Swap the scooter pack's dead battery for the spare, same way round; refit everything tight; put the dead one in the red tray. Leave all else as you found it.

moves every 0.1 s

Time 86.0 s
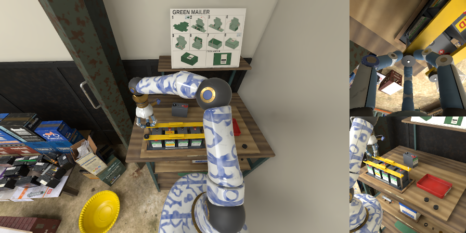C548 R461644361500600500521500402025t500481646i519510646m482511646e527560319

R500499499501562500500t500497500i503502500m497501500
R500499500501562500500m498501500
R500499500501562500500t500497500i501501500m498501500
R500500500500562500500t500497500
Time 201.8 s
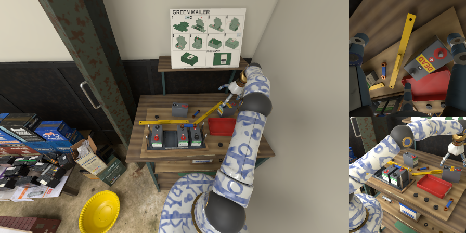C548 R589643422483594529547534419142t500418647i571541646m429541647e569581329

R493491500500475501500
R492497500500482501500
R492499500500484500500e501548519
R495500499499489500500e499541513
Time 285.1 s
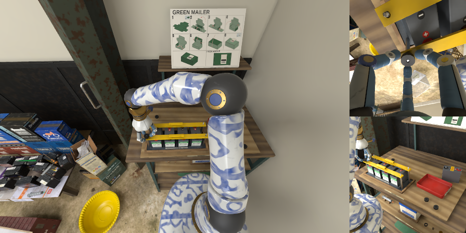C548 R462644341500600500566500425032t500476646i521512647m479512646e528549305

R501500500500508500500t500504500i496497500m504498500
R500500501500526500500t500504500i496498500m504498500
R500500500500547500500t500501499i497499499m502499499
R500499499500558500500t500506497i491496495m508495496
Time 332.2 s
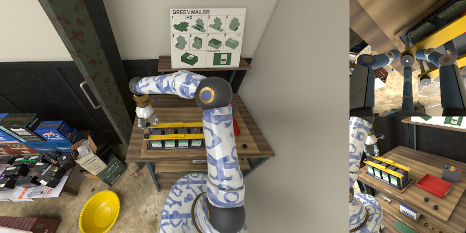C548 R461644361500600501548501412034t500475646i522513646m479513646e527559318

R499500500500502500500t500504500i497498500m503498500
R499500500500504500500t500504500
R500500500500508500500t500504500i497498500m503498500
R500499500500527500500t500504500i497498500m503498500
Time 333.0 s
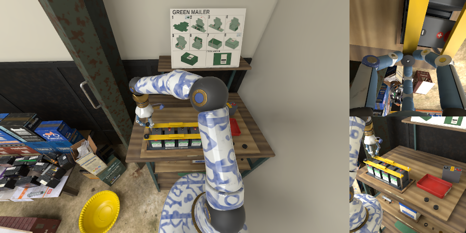C548 R461644361500600500459500409022t500482646i518509646m484510646e523556314

R500499500500560500500t500512494i483493491m515490491
R500499500500560499500
R500499500501560499500
R500499500501559500500
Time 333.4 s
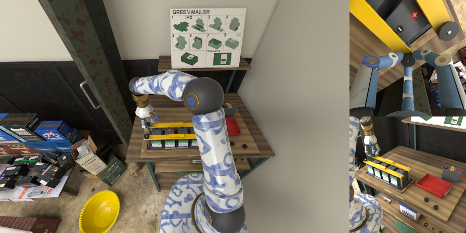C548 R461644361500600500404500472021t500482646i517508645m484510646e518554310

R500499500500559500500
R500499500500560500500
R500499500500560500500
R500499500501560500500
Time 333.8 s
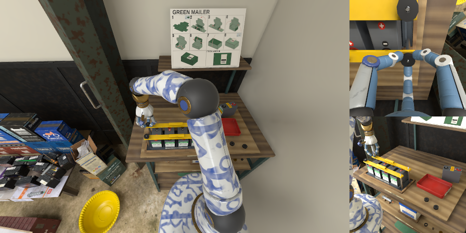C548 R461644361499600500417500555021t500482646i517508645m484510645e514553306

R500499501500560499500i483495492m514490492
R500499501500560499500
R500499501500559500500
R501499500501559500500
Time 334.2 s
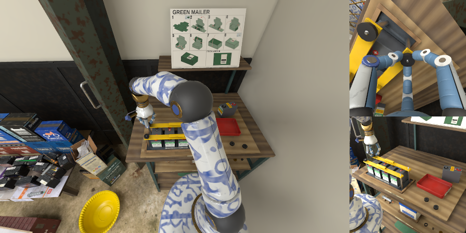C548 R461644361500600500488500599021t500482646i517509645m483509646e510553303

R501499500501560500500
R501499500501560499500
R501499500500560499500
R501499500500559500500
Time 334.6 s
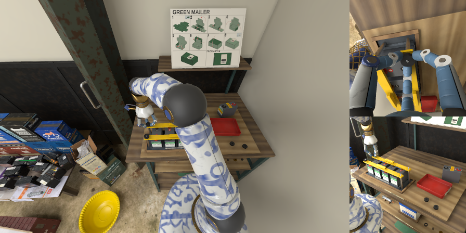C548 R461644361500600500568500574021t500482646i516509645m483509646e507552300

R501499500501559500500
R501499500501560500500
R501499500500560499500
R501499500500560499500
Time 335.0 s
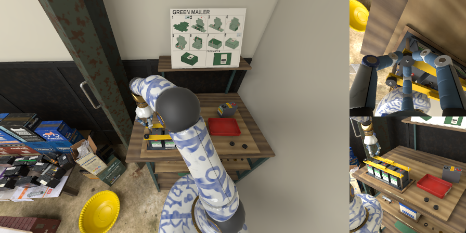C548 R461644361500600500600500496021t500482646i516509645m483509646e503553297

R500499500500560500500
R500499499501560500500m516491491
R500499499501556499500
R500499500500535499500
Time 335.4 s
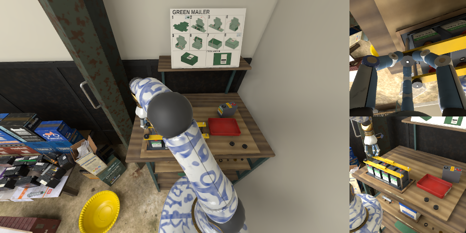C548 R461644361500600500571500430021t500482646i516509645m483509646e499553294

R500499500500514500500
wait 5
R500498499
hold
hold
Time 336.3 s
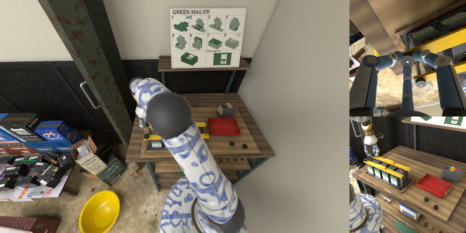C548 R461644361500600500562500422021t500482645i516509645m483509646e498554294

R500498499500499500500t500508496i488496494m513494493
R500498499500494500500t500503499i496499498m505498498
R500498499500474500500t500499500i501500500m499500500
R500498499500453500500t500499500i501500500m499501500
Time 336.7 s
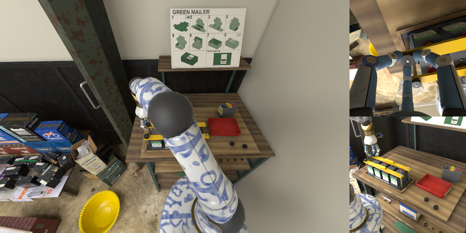C548 R461644361500600500580500439024t500480646i518510646m482509646e499553294

R500499500500443500500t500499500i501501500m498501500
R500500500499441500500t500499500i501501500m498502500
R501500500499440500500t500498500i502501500m498502500
R501500500500440501500
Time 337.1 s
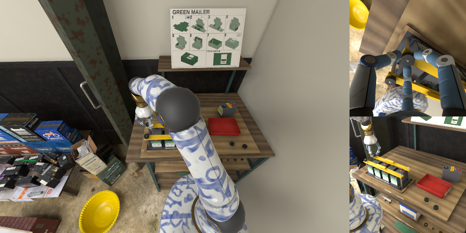C548 R461644361500600500598500521029t500478646i519511646m480511646e503553297

R500500500500440501500t500498500
R500499500499440500500t500498500i502501500m499501500
R500499500499440500500t500498500
R501500500500440500500t500498500
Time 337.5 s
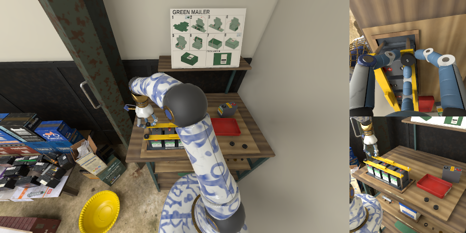C548 R461644361500600500547500588032t500476646i521512646m479512646e507552300

R501500500500440501500i501501501
R500500500499440500500i501501501
R500500500499440500500m499501501
R500500500500441500500
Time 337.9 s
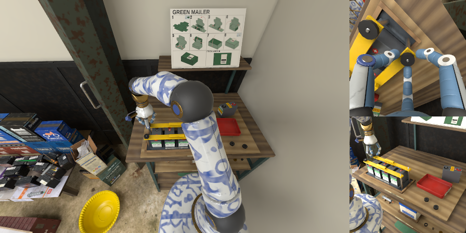C548 R461644361500600500463500593035t500475646i522513647m478513647e511552303

R501499500500441501500
R500499500499440500500
R500500500499440500500
R500500500500440500500
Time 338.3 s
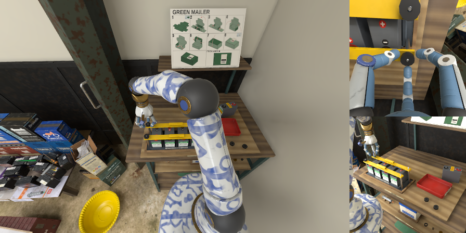C548 R461644361500600500405500532035t500475646i522513647m477513647e515553306

R501500500500440500500
R500500500499440500500
R500500500499440500500
R500500500500440500500
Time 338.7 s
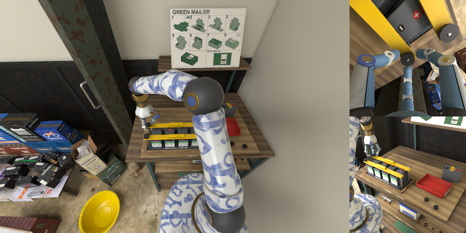C548 R461644361500600500415500447035t500475646i522513647m477513647e518554310

R500500500500440500500
R500500500500440500500
R500499500499440500500
R501499500499440500500
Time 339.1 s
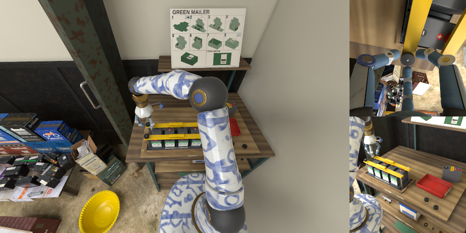C548 R461644361500600500475500403035t500475646i522513647m477513647e522556314

R500500500500440501500
R500500500500444501500
R500500500500465500500
R500500500500487500500
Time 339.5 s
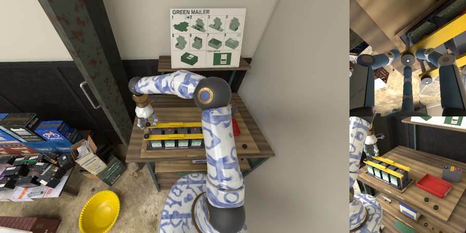C548 R461644361500600500546500411035t500475646i522513647m477513647e526558317

R500500499500498500500
hold
Rt500502501i497498500m503498500
R501500500500501500500t500504501i496497500m505497500
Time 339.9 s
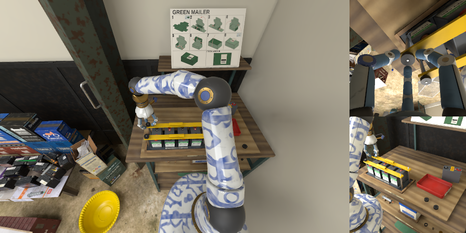C548 R461644361500600500548500412032t500476647i521512647m479512647e526558317

R501500501500502500500t500505500i495497500m505497500
R501500501500503500500i498499500
R500500500500508500500t500505498i495497497m506496497
R500500500500527500500t500508496i490494495m511493494
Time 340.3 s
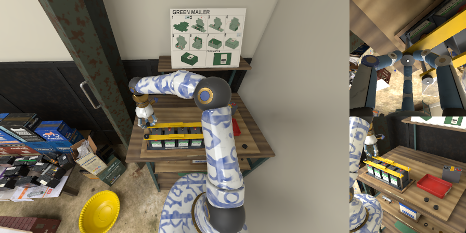C548 R461644361500600500538500408023t500480646i517509646m483510647e526558317

R500500500500547500500t500506498i493496497m508495496
R500499500500557500500t500507497i492496496m509494495
R501499500500560500500t500508497i490495495m510493495
R501499500500560500500t500509496i488494494m512492494
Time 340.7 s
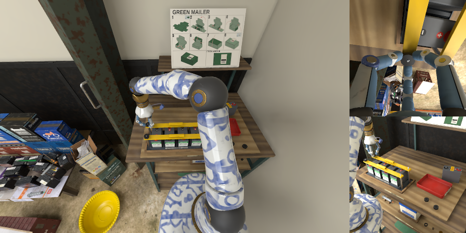C548 R461644361500600500459500409022t500481646i516509646m483510646e522556313

R500499500501560499500t500511495i486493493m514491493
R500499500501559499500t500512494i485492492m515490491
R500499500500560500500i484491491m516490491
R501499500500560500500
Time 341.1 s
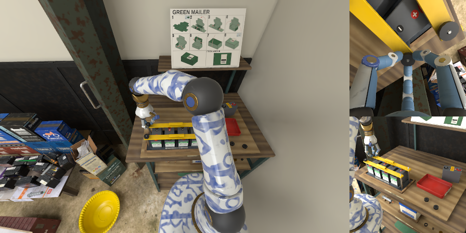C548 R461644361500600500404500473021t500482646i517509645m484510646e518554309

R501499500500560500500
R500499499500560500500
R500499500500559500500
R500499500500559499500
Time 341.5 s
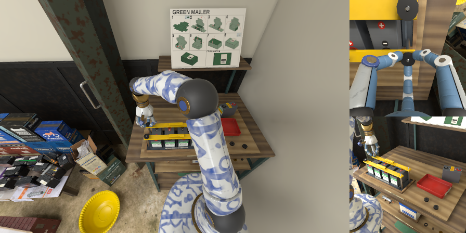C548 R461644361500600500416500555021t500481646i517509645m484510646e514553306

R500499500501560499500
R500499500501560499500
R500499500501559500500
R500499500500560500500
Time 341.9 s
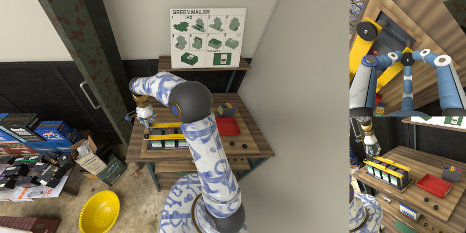C548 R461644361500600500488500599021t500481646i517508645m484509646e510553303

R500499500500560500500t500513494i483493492m514490492
R500499500500560500500
R500499500501560499500
R500499500501559499500
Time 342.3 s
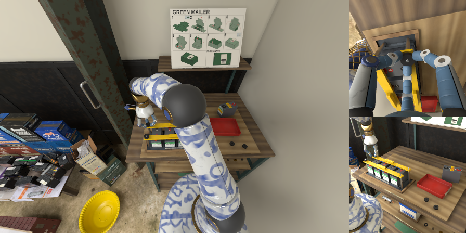C548 R461644361500600500568500573021t500481646i516509645m483509646e506552300

R500499500501559500500
R500499500500560500500m516491491
R500499500500560500500
R500499500500560499500
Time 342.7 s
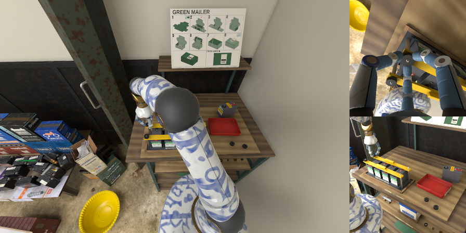C548 R461644361499600500600501496021t500481646i516509646m483509646e502553297

R500499500501560499500i485491491m516491491
R500499500501560499500
R500499500501555500500
R500499500500536500500
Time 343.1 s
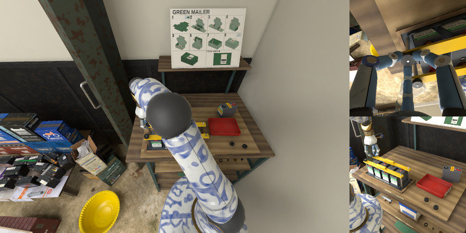C548 R461644361500600500566500425021t500482646i516509646m484510646e498554294

hold
R501499500500502500500t500510496i486493493m513492494
Rt500508497i489494495m510494495
Rt500506497i491496496m508495496
R500499500500499500500t500503499i497499499m503498499
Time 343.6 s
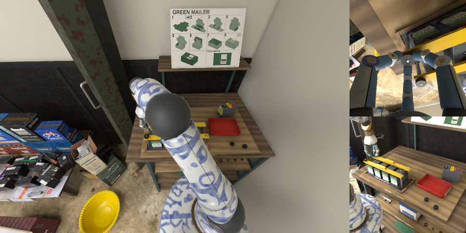C548 R461644361500600500562500422022t500481646i516509646m484510646e498554294

R500499500500494500500t500500499i501500500m500501500
R500499500500474500500t500499500i501500500m499501500
R500499500500453500500t500499500i501501500
R501500500500442500500t500498500i502501499m499501499
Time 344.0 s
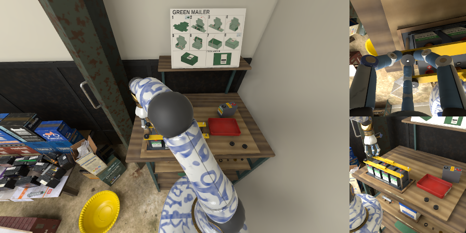C548 R461644361500600500585500448026t500479646i518511646m482511647e499553295

R500500500499440500500t500497499i503501499m498501499
R500500500499440500500t500497500
R500500500499440501500m497502500
R500500500499440501500i501501501
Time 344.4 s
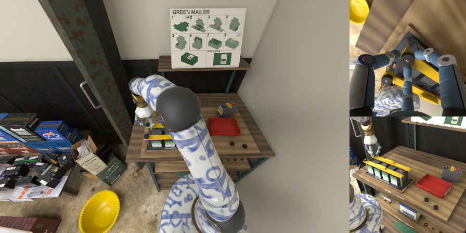C548 R461644361500600500595500532031t500476646i521512645m480512646e504553298

R500499500500440501500t500499501i501501501m498501501
R500499500500440501500i501501501
R501500499500440500500t500499500
R501500500499440500500t500499500
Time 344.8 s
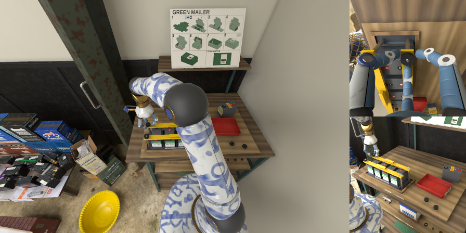C548 R461644361500600500547500589034t500475647i522513646m478513647e508552301

R500500500499440500500
R500500500499440500500
R500500500500440500500
R500499500500439501500
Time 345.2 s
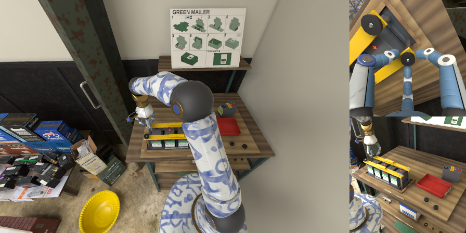C548 R461644361500600500452500588035t500475647i522513647m478513647e511553304

R501499500499440501500
R501500500499440500500
R500500500500440500500
R500500500500440500500
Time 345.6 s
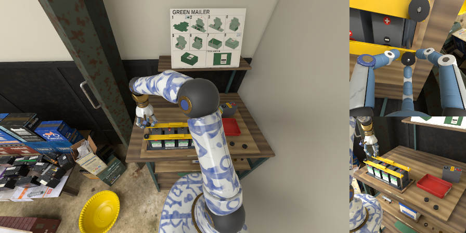C548 R461644361500600500402500519035t500474647i522513647m478513647e515553307

R500500500500440500500
R500500500499440500500
R500500500499440500500
R501500500500440500500
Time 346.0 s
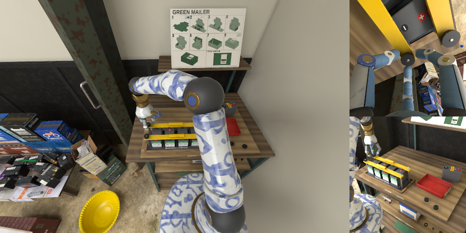C548 R461644361500600500422500437035t500474647i522513647m478513647e519555311

R501500500500444501500
R500499500500464500500
R500499500500486500500
hold
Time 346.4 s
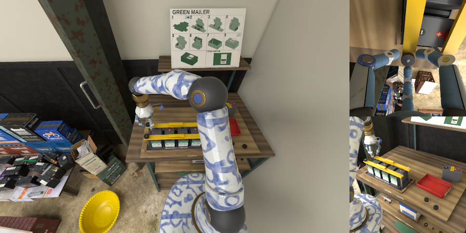C548 R461644361500600500465500406035t500474647i522513647m478513647e522556313

hold
R500500500
hold
R500501500
hold
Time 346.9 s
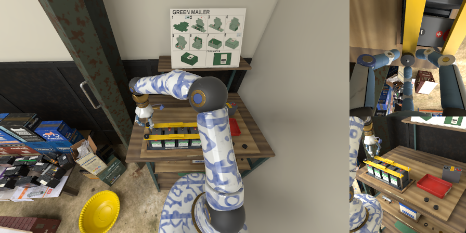C548 R461644361500600500465500406035t500474647i522513647m478513647e522556313

hold
R500500500
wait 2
R500500500500501500500t500505500i496498500m505497500
R500500500500502500500
R500499500500503500500t500505500i496497500m505497500
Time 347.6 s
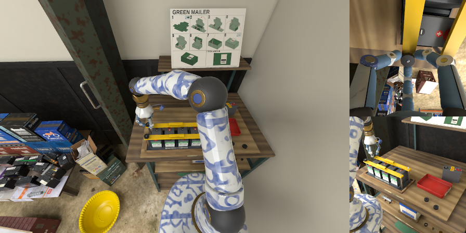C548 R461644361500600500463500407027t500479647i519511647m482511647e522556313

R500499500500508500500t500505500i496497500m504497500
R500500500500527500500t500504499i495497498m505497498
R500500500500547500500t500511495i486492493m515491492
R500500500500558500500t500517491i477488486m523486485
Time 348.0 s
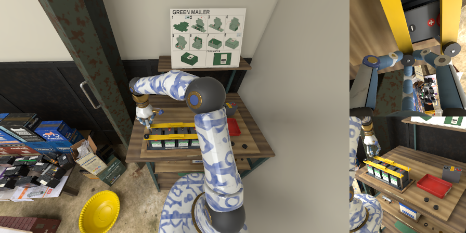C548 R461644361500600500425500434021t500482646i517508646m484510647e520555311

R500500500500560500500t500518490i475488485m524485484
R500499500500560499500i475489485
R500499500500560499500i475491485m521481484
R501499500501561499500t500515492i478494488m515478487
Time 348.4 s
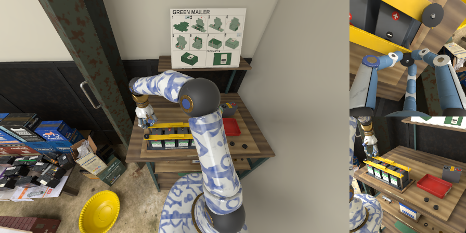C548 R461644361500600500401500514020t500481646i516507645m491516645e516554308

R501499501501561499500t500517491i477494487m513474486
R501499501500561500500t500519490i477492486m512473486
R502499501500561500500
R502499501501561500500i479492487m513473485
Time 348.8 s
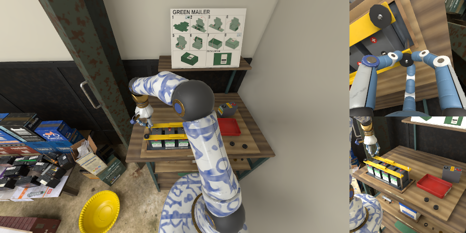C548 R460644361500600499439500579020t500481646i514508645m489515645e512553304

R503499500501560499500
R503499500500560500500i480492488m513472485
R503499499500560500500
R502498498500561500500i479494489m512470485
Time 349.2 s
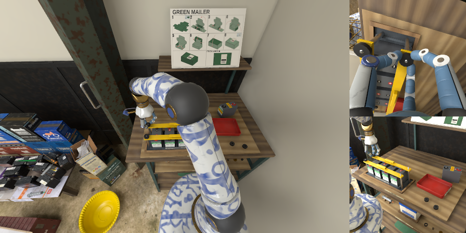C548 R461645361500600500531500595020t500480646i516506645m488513645e508553301

R501498498500561499500
R500499499500561499500t501521489i476496487m512472485
R500499499501561500500t501520489
R499499499501562500500
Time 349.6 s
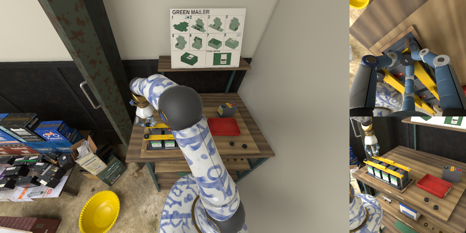C548 R461644361499600500593501537020t500480646i516506645m489512645e504553299

R499499500500557500500
R499499500500537500500t501521489i476498487m510471485
R499499498500515499500t501522489i478501490m510469485
hold
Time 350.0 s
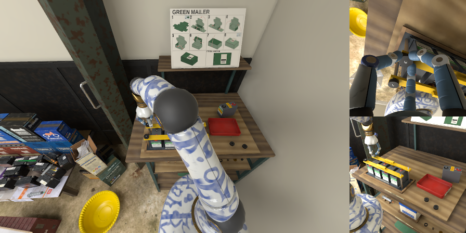C548 R461645362500600500600500495018t500481646i514503644m491515645e502553297

R498499497500501500500t501521489i479504490
Rt501520490i478504490
Rt501521489
Rt501516492i483500492m509475489
Rt500506498i494501498m504494497
Rt500499500i500501500m499500500
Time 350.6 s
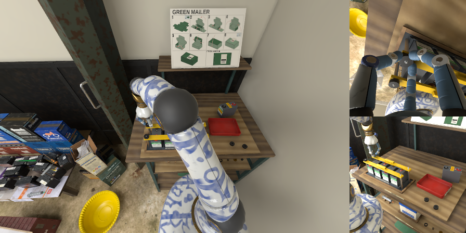C548 R461644361500600500600500494019t500481646i515503644m492517645e502553296

R499499498t500498500i500501500
Rt500498500i500501499m497499500
Rt500497500i500502499m496499500
Rt500496500i504505500m492500501
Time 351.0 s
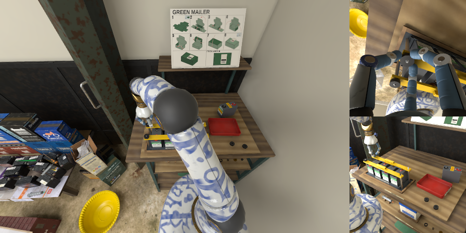C548 R461644361500600500600500494025t500478646i518504645m490519645e502553297

Ri505507501m489498501
Ri505508501m489495501
Rt500499500i502505501m494496501
Rt500499501m497497501
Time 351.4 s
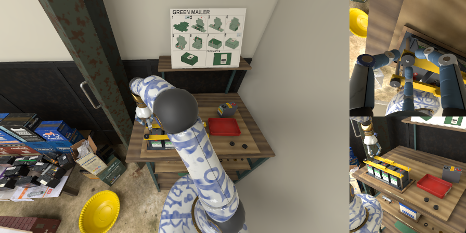C548 R461644361500600500600500494035t500475646i523512646m478515646e502553297

R500499500i500501501
R500497500
R501490500
R505483499500499500500
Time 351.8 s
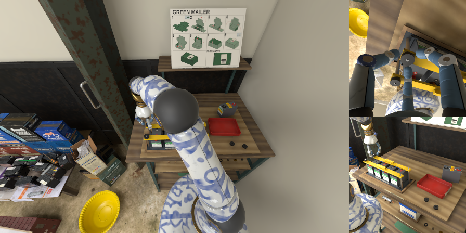C548 R461643361500600500600500494036t500474647i523513647m477514647e502553296

R521479497500495500500
R539481494500489500500
R554487492500481500500
R563495490499474500500
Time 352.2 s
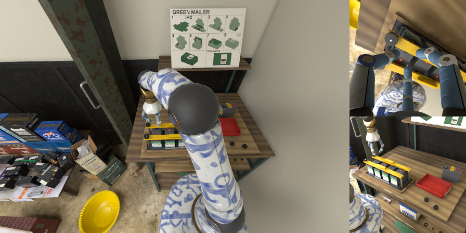C548 R475635359499600501600501510036t500474647i523513647m477513647e512546291

R567499490499470500500
R568500490499469500500
R568500490500469499500
R567500490500469499500
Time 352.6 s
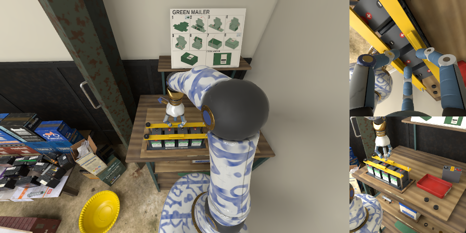C548 R500635356499600500589501546036t500474647i523513647m477513647e526540284

R568500490499469499500
R567500490499470500500
R567500491500470500500
R568500491500469499500
